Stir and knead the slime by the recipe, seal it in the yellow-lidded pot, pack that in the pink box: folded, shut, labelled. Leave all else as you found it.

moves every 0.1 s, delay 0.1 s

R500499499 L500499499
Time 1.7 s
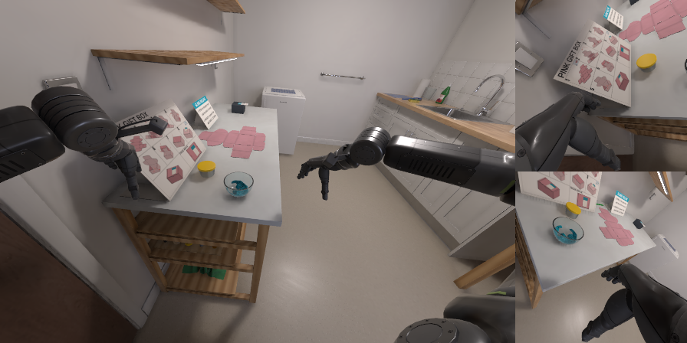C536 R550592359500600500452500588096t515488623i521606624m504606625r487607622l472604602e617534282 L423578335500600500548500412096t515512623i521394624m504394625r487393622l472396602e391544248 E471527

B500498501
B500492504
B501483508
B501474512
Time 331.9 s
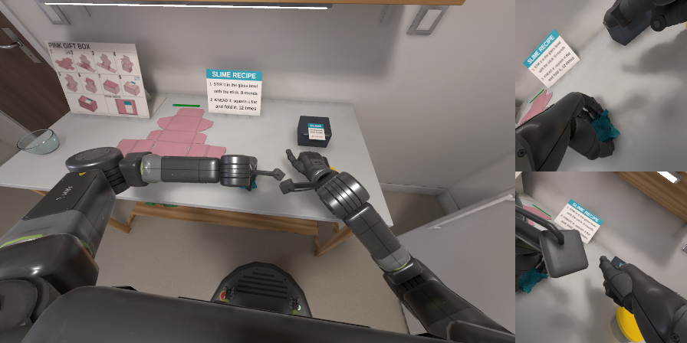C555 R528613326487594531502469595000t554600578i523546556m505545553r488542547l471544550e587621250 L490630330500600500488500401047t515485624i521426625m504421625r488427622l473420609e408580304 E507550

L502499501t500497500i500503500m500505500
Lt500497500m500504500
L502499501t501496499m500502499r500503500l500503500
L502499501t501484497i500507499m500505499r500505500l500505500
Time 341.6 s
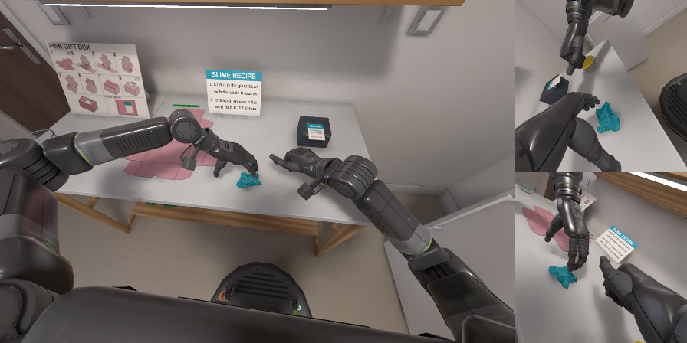C555 R520614326473595518447470579000t554600578i523546556m505545553r488542547l471544550e603607254 L479622329500600500400500495096t515517621i521390622m504389623r487389620l473394601e387567294 E507550

R510499492500471501500 L500519499
R510499492500471501500
R510498492500472501500
R509498493500474501500
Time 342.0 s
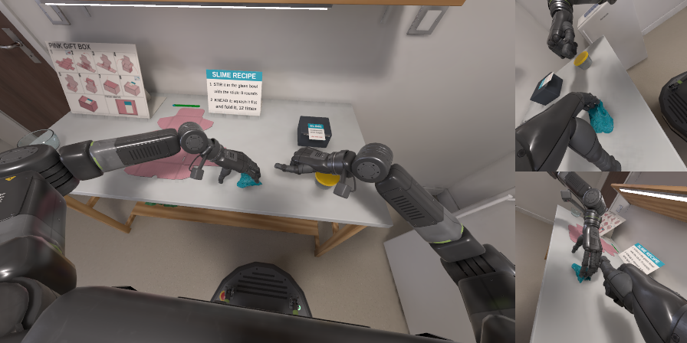C555 R524614322468595505420470552000t554600578i523546556m505545553r488542547l471544550e610599256 L480628328500600500400500495096t515517621i521390621m504389623r487389620l472391599e388569294 E507550

R505498495500483500500
R501498497500493500500
hold
hold
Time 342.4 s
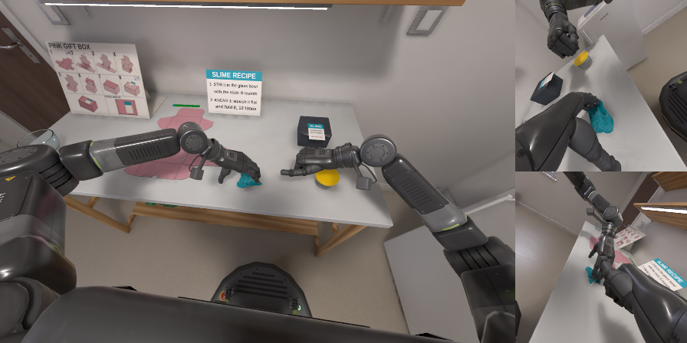C555 R525613320467594499411469534000t554600578i523546556m505545553r488542547l471544550e610598257 L480628328500600500400500495096t515517621i521390621m504389623r487389620l472391599e388569294 E507550

hold
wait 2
R499499499 L499499499
hold
hold
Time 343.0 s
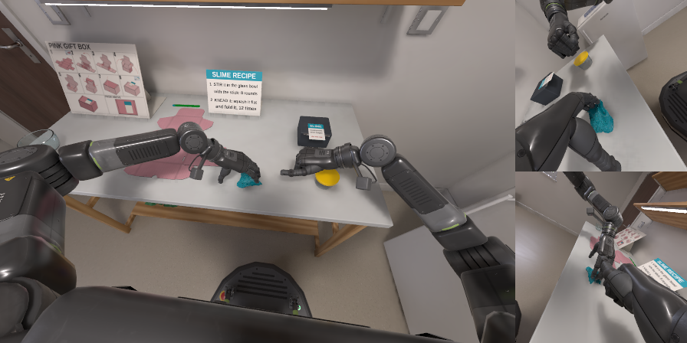C555 R525614320467594499411470535000t554600578i523546556m505545553r488542547l471544550e610598258 L479628328500600500400500495096t515517621i521390621m504389623r487389620l472391599e388569294 E507550

hold
L501504499t500494503i500504503m500506502r500506502l500507505
L501509499t500488504i500509504m500511502r500511502l500512507
Lt500487503i500511503m500512502r500511502
L499503499t500490502i500511502m500510501r500510501
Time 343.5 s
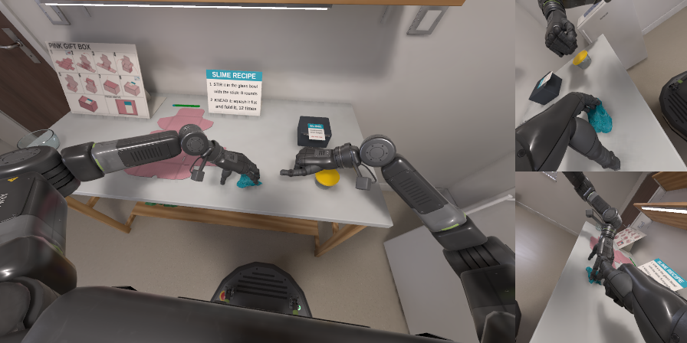C555 R525614320467594499411469535000t554600578i523546556m505545553r488542547l471544550e609598258 L480630329501600500400501495096t515507624i522396624m504397625r487398621l472401605e388570294 E507550

L499501499500500501500t500496500i499508501m500512501r500512500l500506503
L500500500i499511501m500513501r500512500l500510503
L500500501t500501500i500514501m500513501r500512500l500510503
L500500501t500495500i500513500m500512500r501513500l500510501
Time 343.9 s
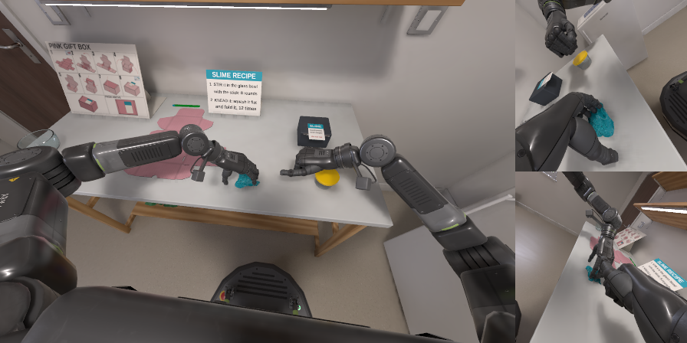C555 R525614320467594499411469535000t554600578i523546556m505545553r488542547l471544550e609598258 L480630329501600501400501495080t515503624i521407625m504408626r487411621l472412609e388570294 E507550

L500500501t500489500i500512500m500512500r501512500l500511500
L501501501t500488500i500512500m500512500r500512500l500511500
L501501501t500489500i500513500m500512500r500510500l500505500
L501501501t500489500i500512500m500511500r500505500l500505500
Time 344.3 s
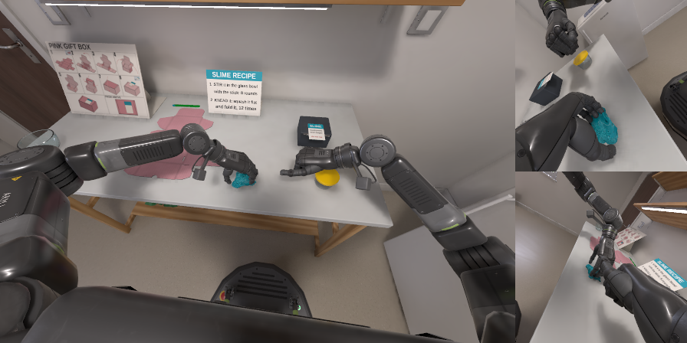C555 R525614320467594499411469535000t554600578i523546556m505545553r488542547l471544550e609598258 L481630329501600500400501495055t515491624i521421626m504421626r487425622l472424609e389570295 E507550

Lt500489500i500505500m500506500r500504500
L500501501t500489500i500505500m500505500
L501501501t500496499i499504499m500503499r500505500l500505500
Lt501486497i499511498m500507498r500506500l500506500
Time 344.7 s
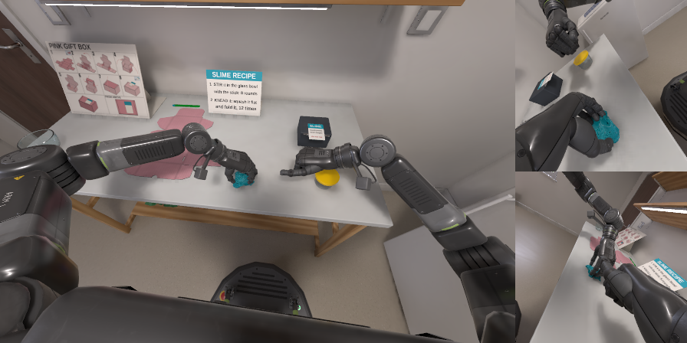C555 R525614320467594499411469535000t554600578i523546556m505545553r488542547l471544550e609598258 L482630330500600500400500495039t515481625i522427625m504427626r487430622l472427609e390571296 E507550

L501501501t502476493i499517496m500511497r500506500l500507500
L501500501t502474493i499516496l500504500
L501500501t502482495i500512497m500509498r500504500l500504500
L501500501t500494499i500506499m500506499r500505500l500505500
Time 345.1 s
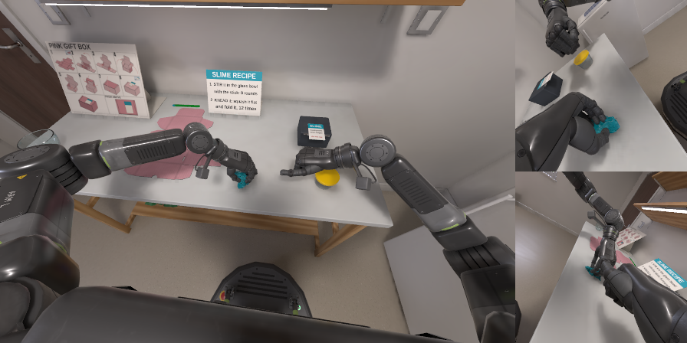C555 R525614320467594499411469535000t554600578i523546556m505545553r488542547l471544550e609598258 L482630331500600500400500495008t517461620i520441623m504436624r487436622l472434609e390571296 E507550

L502500501t499502502i500502501m500504501r500506500l500505500
Lt499506503r500505500l500505500
L501500501t499506502i500500501m500503501r500505500l500504500
L501500501i500501501r500504500l500504500
